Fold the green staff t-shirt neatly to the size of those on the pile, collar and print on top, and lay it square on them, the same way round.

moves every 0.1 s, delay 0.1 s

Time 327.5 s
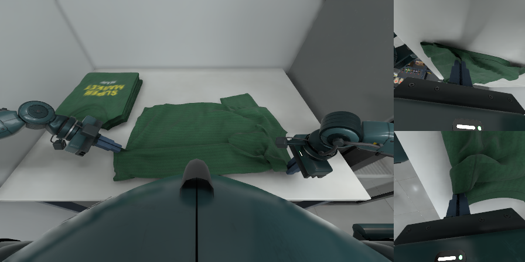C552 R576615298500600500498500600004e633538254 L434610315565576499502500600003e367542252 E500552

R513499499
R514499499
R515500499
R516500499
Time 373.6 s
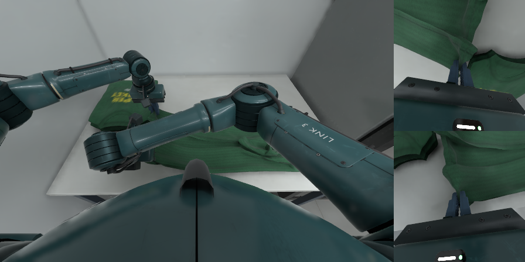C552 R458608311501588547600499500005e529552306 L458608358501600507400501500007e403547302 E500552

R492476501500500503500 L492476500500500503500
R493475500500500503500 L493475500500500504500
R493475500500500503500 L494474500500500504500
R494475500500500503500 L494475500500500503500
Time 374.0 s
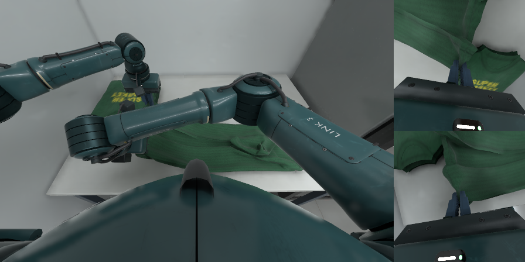C552 R454597311497588547600503500005e528547307 L454597358496600507400496500007e402542301 E500552

R495475500500500503500 L495475500500500503500
R497475500500500503500 L496475500500500503500
R498475500500500503500e501482502 L498474500500500503500
R497474501501500503500e501475502 L498474500499500503500
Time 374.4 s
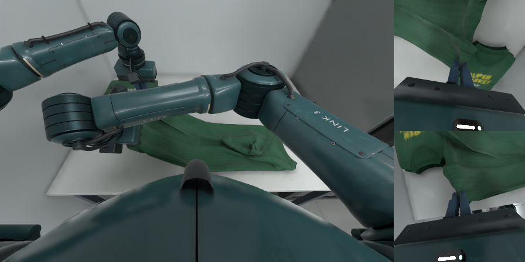C552 R452586311493588547600508500005e528543307 L452586358492599507400492500007e402537302 E500552

R497474500e500478501 L497475500
R498474500500500502500e502478500 L497475500500500502500
R498474500499500502500e502473500 L497473500501500503500e504484501
R498473500500500502500e504472499 L498473500500500503500
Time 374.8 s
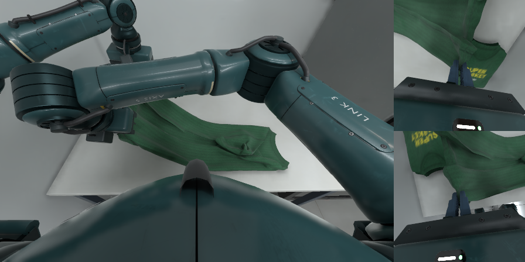C552 R451575311490588547599511500005e528533308 L451575358489599507401489500007e403531302 E500552

R498473500500500503500e504471498 L498473500500500502500
R498474500500500503500 L498474500500500502500
R498473500 L499473500500500503500e506481500
R499475500500500502500e502482497 L499476500e506478499
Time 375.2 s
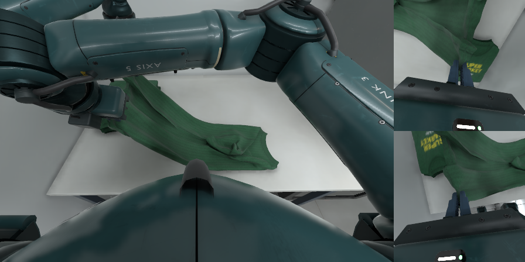C552 R451563311487587547599515500005e530522307 L450564358486599507401486500007e405526303 E500552

R499478500500500502500e504477496 L499479500500500502500e505478498
R500484501e503483496 L499484500e504483498
R500489500500500501500 L500489500500500501500e503488498
L500494500
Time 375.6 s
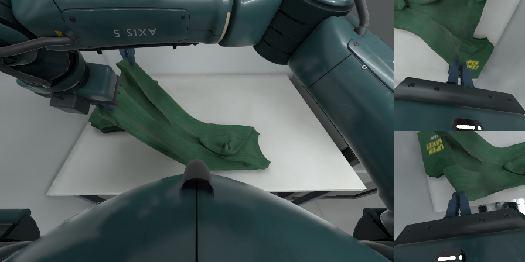C552 R450555311485587547599517500005e531514306 L450555358483598507401483500007e407517302 E500552

R500498500
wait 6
R503501500 L503501500
R507503500 L507503500
R513505500500500499500 L513505500500500499500
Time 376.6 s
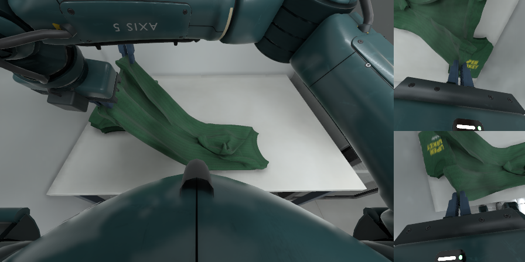C552 R451554311484587547598518500005e532514306 L451555358483598507401483500007e407515302 E500552

R517507500500500498500 L517507500
R521509499500500498500 L521509500500500498500
R524510499500500498500 L524510500500500498500
R526510500500500498500 L526510499500500498500
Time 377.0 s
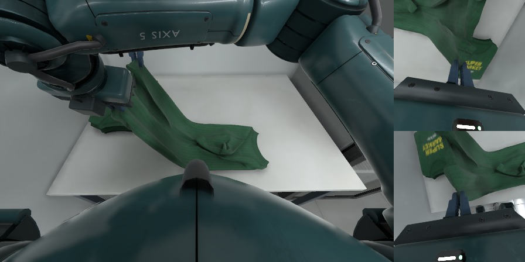C552 R458557311486587547599516500005e537515308 L457558358485599507401485500007e411517304 E500552

R526510500500500498500 L527510499500500498500
R526510499 L527510500e516501506
R527510499499500498500 L527510500500501498500
R528511500 L527509500
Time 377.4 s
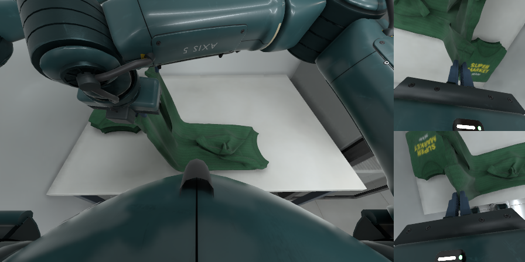C552 R469562311488587547599514500005e546516310 L469562358487599507401487500007e417518307 E500552

R528510500500500498500 L528510500500500498500
R528510499500500498500 L529510500500500498500
R529510499500501498500 L529510500500500498500
R530511500500501498500 L530510499
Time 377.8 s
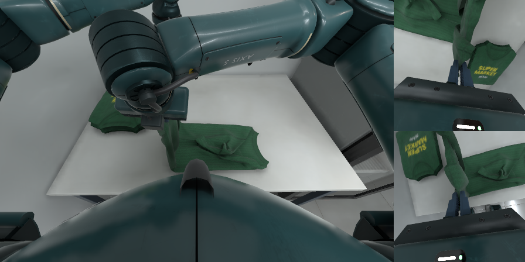C552 R481566311490588547599511501005e557518312 L481566358490599507401490500007e425520310 E500552

R531510500500500498500 L530510500500500499500
R531510499500500498500 L531510500501500498500e524502504
R531510499500500498500 L531510500
R532510500 L531510500500500498500
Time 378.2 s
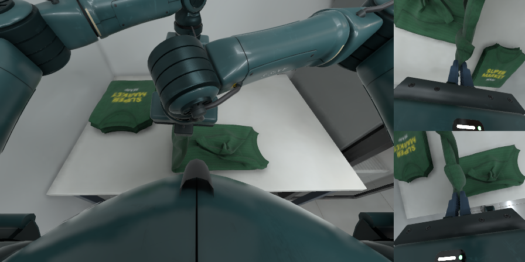C552 R494570310492588547600509500005e568521311 L494571357492599507400492500007e436522312 E500552

R532510500499500498500 L532510500
R530509500 L530509500
R526508500500500499500 L526507500501500499500
R519506499 L520506500
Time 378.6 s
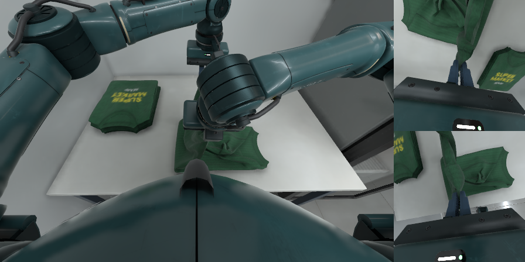C552 R508575310494588547600506500005e582524309 L508575357494600507400493500007e448525313 E500552

R513504499500500499500 L514504500500500499500
R507502500 L507502500
hold
hold
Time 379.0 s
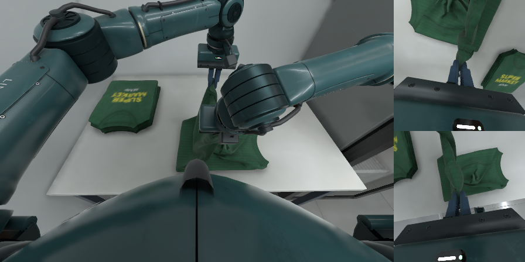C552 R514577310495588547600506500005e589526306 L514577357495600507400495500007e453526312 E500552

hold
L499500501
R498500501 L497500501 B500498499
R494500501 L493500501 B500497496
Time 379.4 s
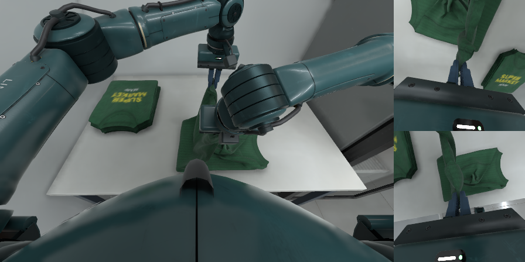C552 R514577310495588547600506500005e589526306 L514577357495600507400495500007e453526312 E500552

R491500501500499500500 L489500500500499500500 B500495494
R488500501500498500500 L485500500500498500500 B500493492
R485499500500497500500 L481500501500497500500e480496500 B500491490
R482500500500497500500e484496506 L479500501500497500500 B500490487
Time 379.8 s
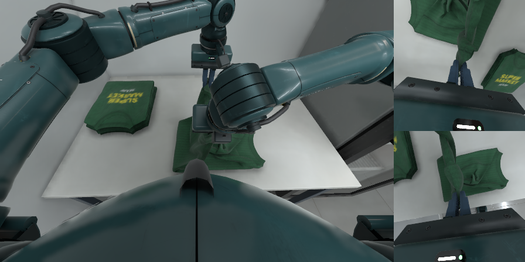C552 R509577311494588547600505502005e584526308 L508577358495600507400495498007e448526313 E500552

R479500501500497500500 L475499500500497500500 B500488485
R477500501500497500500 L471500500499497500500 B499487484
R476500500500497500500 L469500500499497500500 B499486483
R474499500500496500500 L468500499500497500500 B499485482
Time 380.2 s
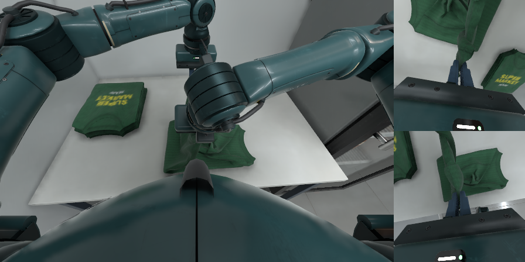C552 R500577311492588546600505506005e575525311 L497577358494600507400495493007e437526312 E500552

R472499500500496500500 L466500498500496500500 B500484481
R471500499500496501500 L466500498500496500500 B500484480
R472500498500496501500 L466500498500496500500 B500484480
R472500498500496500500 L465500498500496500500e471497491 B499484481
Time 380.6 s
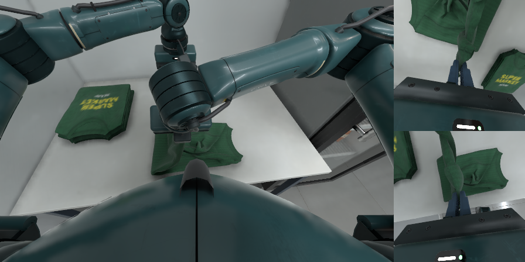C552 R488577311489588546599506512005e564525313 L482577357494600507401495488007e423526310 E500552

R473500498500496500500 L466500497500496500500 B499484481
R474500498500496500500 L468499496499496500500 B499485482
R475500498500496500500 L469500496499497500500 B500486482
R476500497500496500500 L471500496500497500500 B500487483
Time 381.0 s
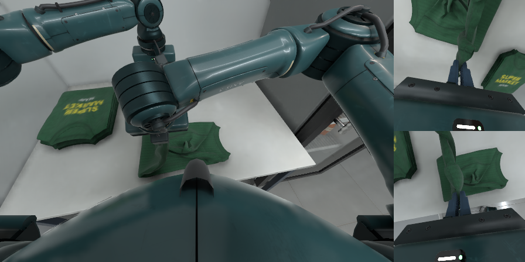C552 R476577310487588545598505518005e553525313 L468577356494600506402495482007e411526306 E500552

R479500497501497501500 L474500496500497501500 B500488485
R481500497501498501500 L477500496500497501500 B499489487
R484500498500498500500 L481500497500498500500 B499490489
R487500498500498500500 L484500498500498500500 B500492491
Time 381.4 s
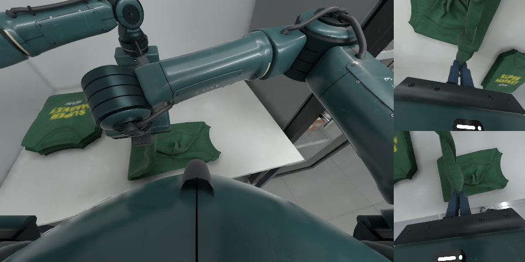C552 R468577309485588545597505522005e546525312 L457577354493600506403495478007e403527302 E500552

R490499499 L488500498 B500494493
R494500499500499500500 L493500499 B500496495
R497500499 L496500499
hold
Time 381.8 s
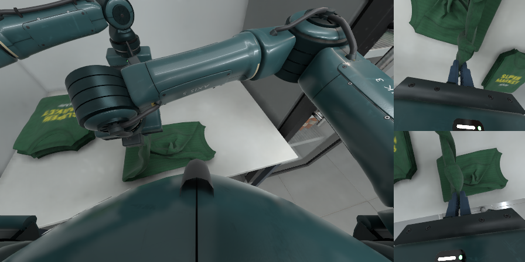C552 R464577308484588545597505524005e543525312 L453577354493600506403495477007e400527300 E500552

hold
hold
hold
hold
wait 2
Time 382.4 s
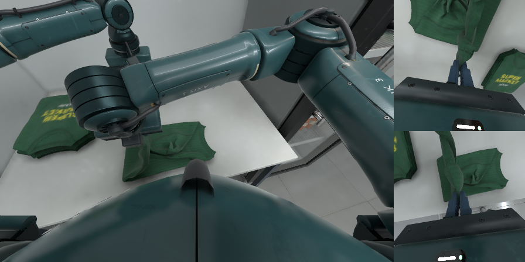C552 R464577308484588545597505524005e543525312 L453577354493600506403495476007e400527300 E500552

hold
R504502501 L504502501
R509504502 L508504502
R514508504 L514508504
R518511505 L519510506
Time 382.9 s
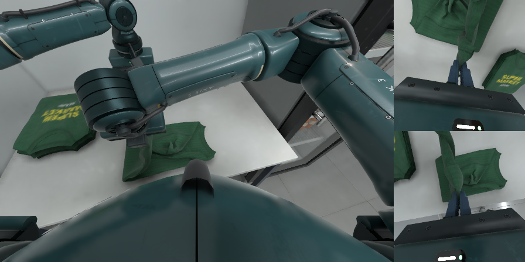C552 R467578309484588545597505524005e544526312 L455578354493600506403495476007e401527301 E500552

R521513506 L522513507
R524515507 L523515507
R524517506 L523517507
R523518506 L523518507
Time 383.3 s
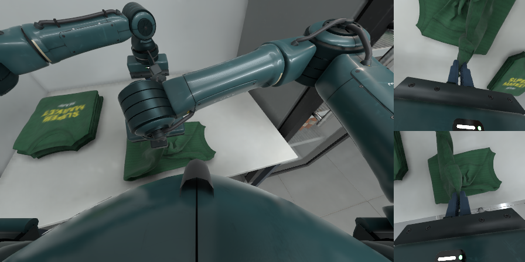C552 R476584311484588545597505524005e554529313 L464584357493600506403494477007e409530305 E500552

R522518506 L522519506
R522519506 L521519506500499500500
R521519506 L520519506
R519520505 L520520506e519507506
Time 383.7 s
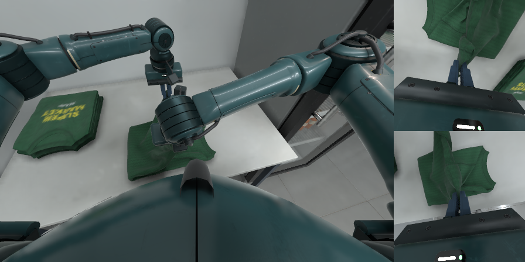C552 R485592314484588545597505524005e564533313 L474592360493600505403494476007e417534309 E500552

R519522505e510507498 L519521506e520507506
R519523505e521509496 L519522506e511503503
R519524506499499501500 L518524506e522513505
R518526505 L518525506500500501500
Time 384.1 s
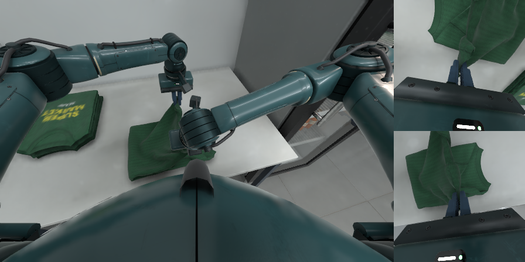C552 R494601316484588545597505524005e572536312 L482601362493600506403495476007e426536312 E500552

R516525505 L517527505
R514526504500500501500 L514526504
R512524504 L510524504500500501500
R509521502 L508521503
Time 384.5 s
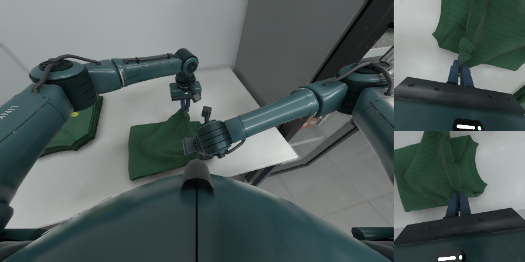C552 R500613318482588544597507525005e580543310 L489613364492600505403493476007e436544313 E500552

R506519502 L506519502
R505518502500500501500e504507497 L505518502
R505517501 L504517502
R504516501 L504516501500500501500
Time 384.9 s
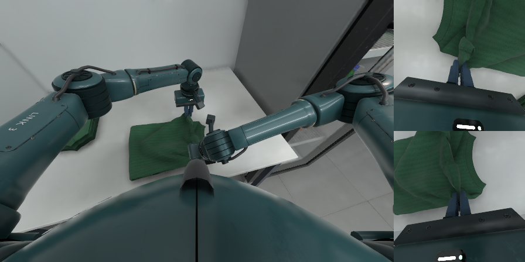C552 R503621319482588544597508525005e583548308 L491622365491600505403493476007e441549312 E500552

R502514501 L503514501
R502511501 L502511501
R501508500500500501500 L500508500
R500505500 L500505500
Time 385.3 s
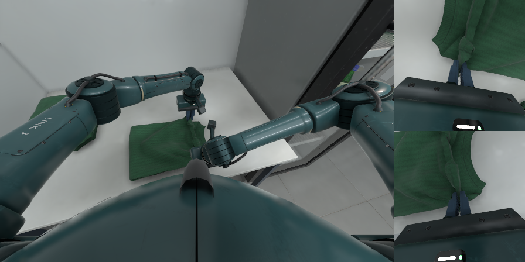C552 R504627320481588544597508525005e584552307 L492627365490599505403492476007e445553312 E500552

R500502500 L501502500
hold
L500500500
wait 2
R501503500 L502503500
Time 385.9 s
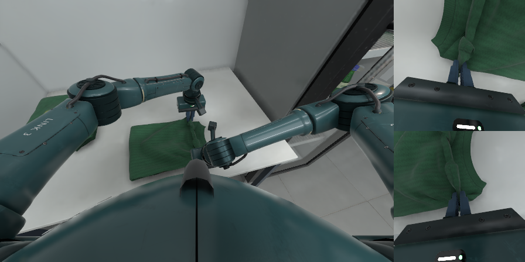C552 R504628320481588544596509525005e584553307 L492628365490599505403492476007e446554312 E500552

R502506500 L503505501
R503506501 L503506501
R502504501500500500540 L501504501500500501540
R501502500500500499540 L501502500500500500540
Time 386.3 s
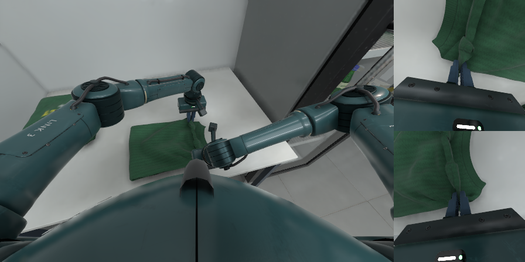C552 R505630320481588544596509525006e585554306 L493630365490599505403492476007e447555311 E500552

R501501500500500499540 L500501500500500499540
R500500500500500499535 L500500500500500499538
R500499500500500499500 L500500500500500499500
R500499500500500499500
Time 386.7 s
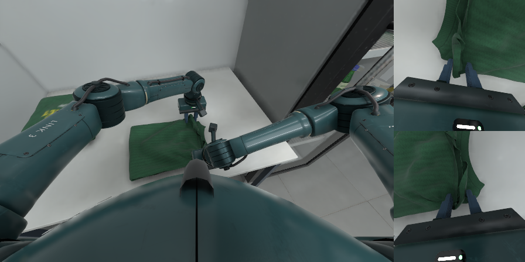C552 R505630320482588544597508525038e585554306 L493630366491599505403492476035e448555311 E500552

R500499500500500499500 L500499500501500499500
R499499500500500499500 L500499499501500498500
R499499500501500499500 L499498500
hold
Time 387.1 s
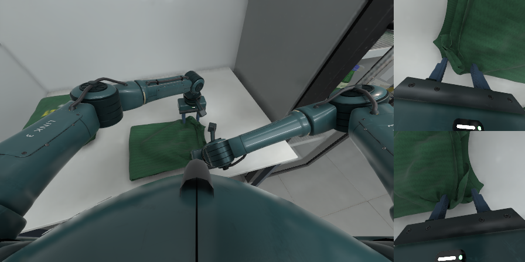C552 R505630320483588544597506525055e584554307 L493630365493600506403494476055e446555311 E500552

hold
hold
hold
R505500501500500502497 L505500500501500501496
R510499502501500504500 L510500501502500503500
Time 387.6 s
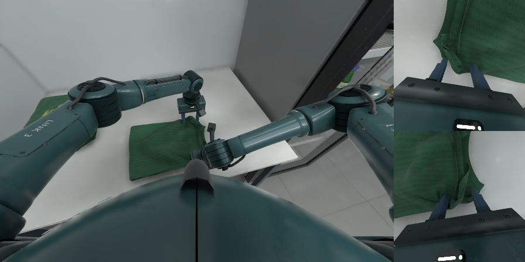C552 R505630320484588545597505525055e583554307 L493630365493600506403495475055e445555311 E500552

R511499502501500504500e517497494 L512500501502500504500
R510499503501500504500e515497494 L511500502502500504500
R507499503501500505500e515499493 L508500502502500503500
R507499502501501505500e515499493 L507500501502500503500
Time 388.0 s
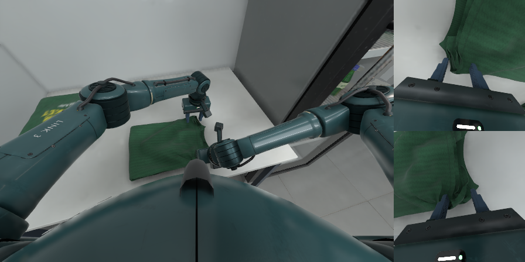C552 R509629321479586546596511525052e590553304 L498630366488599508404491475051e452555311 E500552

R505500501501501504500 L506500501502501504500
R503500501501500504500 L504501501502501504500
R502502501501500503500 L502503500
R501504501 L501505500
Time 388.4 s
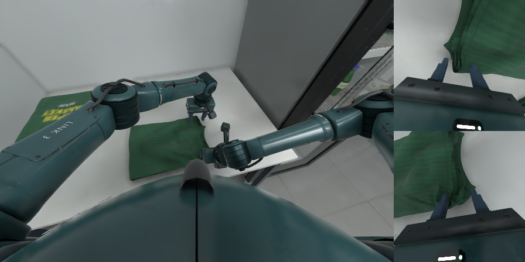C552 R511629322473584547596517524052e595553302 L500630366483598511404486476051e457555310 E500552

R501507501 L501508500
R501510501 L502511500
R501512500 L501513500
R500512500 L501513500
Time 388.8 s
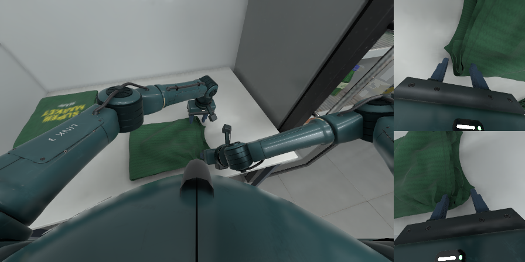C552 R512632322472583548595518524052e596555301 L501633366483598511404486476051e460557309 E500552

R500508500 L500509500
hold
hold
hold
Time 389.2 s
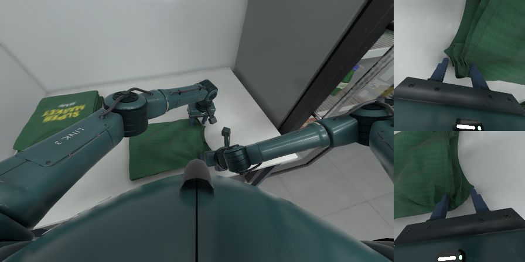C552 R512635322472583548595518524052e596558300 L501636367483598512404486476051e462559308 E500552

R501496501500500499500
R501490501
R500488501500500499500e499489504
R499491500500500499513
R498495500500500499500
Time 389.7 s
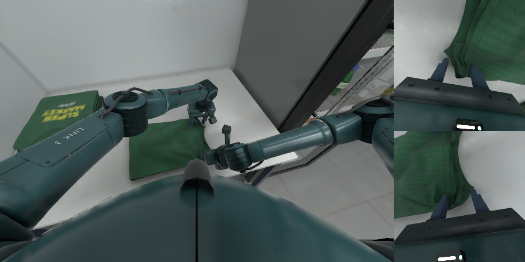C552 R512631322473583548596517524052e596555301 L501636367483598512404486476051e461559308 E500552

R497499500
R497501500500500499500
R497502500
R498504500
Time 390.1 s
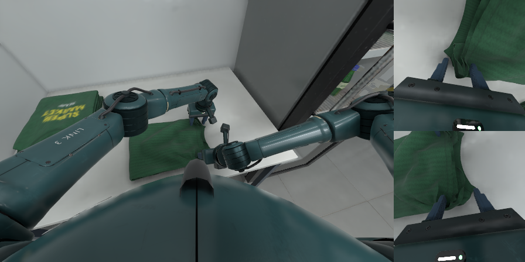C552 R511630322474584548596515525065e594554302 L501636367483598512404486476051e462559308 E500552

R499507500
R500511500
R500512500500500500489
R498508499
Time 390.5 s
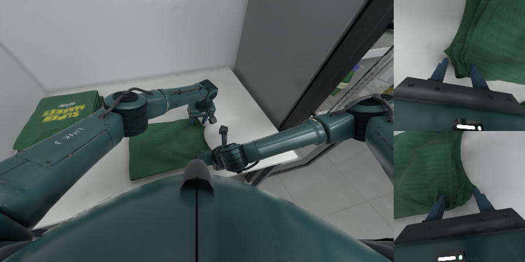C552 R510633322475584548596515524065e593556302 L501636367483598512404486476051e461559308 E500552

R496503499500500500479 L500503499500499500490
R497503499 L498503499
R497503499499500499490 L496503499500500500481
R497503499499500499490 L496503499
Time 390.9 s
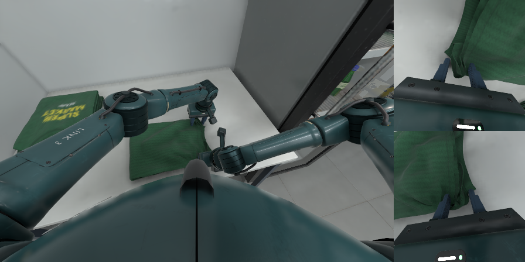C552 R509635322474583549596516525043e592558302 L501636366482598512404485475042e461559308 E500552

R497503499500501499490 L496503499500500499490e491497503
R497503499500501499490 L496503498500500499490
R497503499499500499490 L495503498499500499490
R496502499499500499490 L495503499499500499490
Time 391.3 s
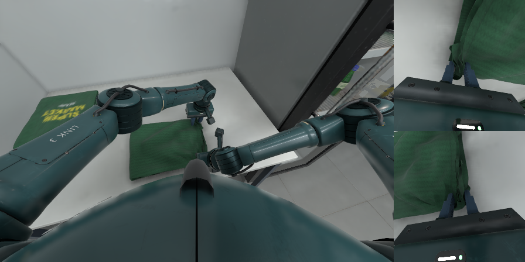C552 R507634321474583549596516525025e590559303 L499636366482598512404486476023e458557310 E500552

R496502499499500499490 L496502499500500499491
R497501499499500499492 L496501499500500500492
R499501500500500499494 L498501500500500500495
R500501500500500500495e498497502 L499501500500500500495
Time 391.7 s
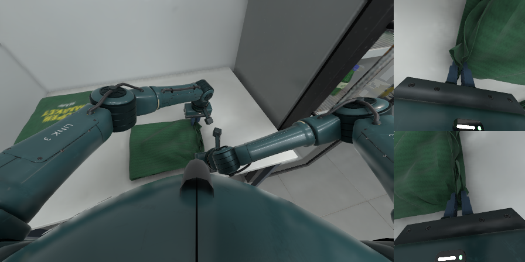C552 R505634321474584548596515525010e588559304 L497635365483598512404486476010e455557310 E500552

hold
hold
hold
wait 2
R500500499 L498500500
